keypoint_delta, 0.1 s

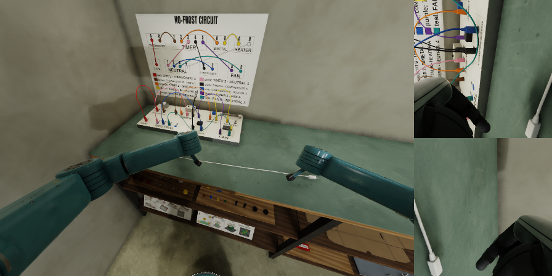R 443 452 329, 69 71 -13, 19 0 98, 14, tips 15 26 125, 15 67 125, 7 43 74. L -160 452 447, -69 71 14, -19 1 -98, 14, tips 15 -27 124, 15 -67 125, 7 -44 74. Base. Camera 524, 0 66 75, 100 0 0

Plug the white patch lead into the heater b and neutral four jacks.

R500507501501501504499501496t500503499i500498499m500500500 L501507499500501505498501497t500498500i500502500m500500500 B500500500
